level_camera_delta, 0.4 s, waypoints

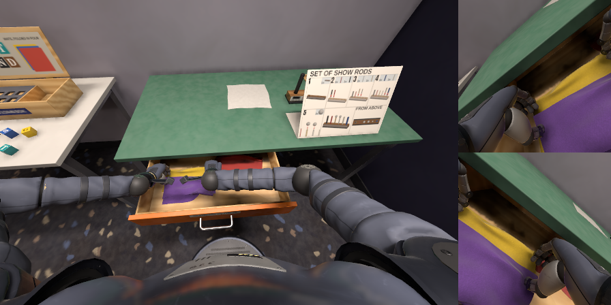R -92 680 352, -3 100 8, -8 -8 99, 33, tips 15 23 124, 21 70 125, 4 70 125, -12 71 121, -27 72 109. L -304 680 336, 2 100 8, 8 8 -99, 32, tips 15 -23 124, 21 -70 125, 4 -70 125, -12 -71 121, -27 -73 110. Base. Head -3 54. Camera 1379, 0 81 58, 100 0 0

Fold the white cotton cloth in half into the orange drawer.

R500478496499500500501t500500500i500500500m500500500r500500500l500501500 L501477496499500500501t500500500i500499500m500500500r500500500l500500500 B500500500
